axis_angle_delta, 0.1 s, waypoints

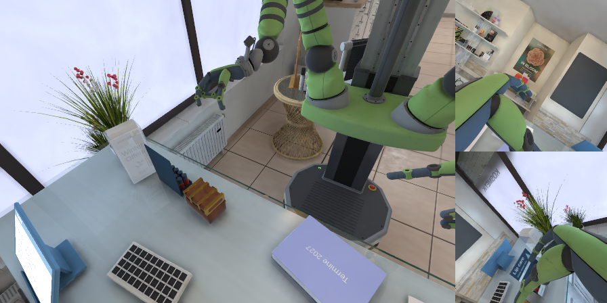R 619 -379 1194, 89 18 -42, 18 -98 -3, 42, tips 15 -4 145, 15 73 144, 6 33 81. L 671 145 1182, 64 -73 -24, -75 -55 -36, 118, tips 15 27 141, 23 -110 144, 6 -110 144. Camera 1057 37 1554, -56 -47 -68, -57 81 -9

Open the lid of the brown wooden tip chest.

right position: 3.1 3.0 -5.4; rotation: -0.29 0.88 -0.38 4.9; gripper: 2.6; thumb: 0.0 1.3 0.1; index: 0.0 -0.8 0.0; middle: 0.0 0.0 0.0
left position: 0.0 0.0 0.0; rotation: -0.40 -0.69 -0.61 0.1
